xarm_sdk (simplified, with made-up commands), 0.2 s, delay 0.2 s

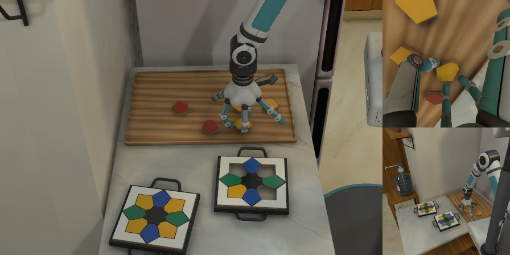R 494 73 32, 0 0 -100, 34 94 0, 52, tips 0 -34 147, 113 -37 129, 20 28 147, -20 28 147, -113 -37 129. Base. Camera 347 1320 1138, 17 -72 -67, -98 -20 -4
arm.set_servo_cartesian([494.2, 72.8, 32.4, -180.0, 0.1, 160.0])
arm.set_gripper_position(282)
arm.move_thumb(0.0, -34.5, 147.0)
arm.move_index(112.5, -36.9, 129.3)
arm.move_middle(20.0, 27.9, 146.9)
arm.move_ring(-19.8, 27.6, 147.0)
arm.move_little(-112.7, -36.5, 129.2)
base.move(0.0, 0.0, 0.0)

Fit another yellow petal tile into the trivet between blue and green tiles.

arm.set_servo_cartesian([493.8, 73.6, 24.6, -180.0, 0.1, 160.0])
arm.set_gripper_position(223)
arm.move_thumb(0.0, -28.5, 147.0)
arm.move_index(112.4, -36.9, 129.4)
arm.move_middle(17.0, 22.9, 146.9)
arm.move_ring(-16.8, 22.6, 147.0)
arm.move_little(-112.9, -36.7, 129.6)
base.move(-0.1, 0.0, 0.0)
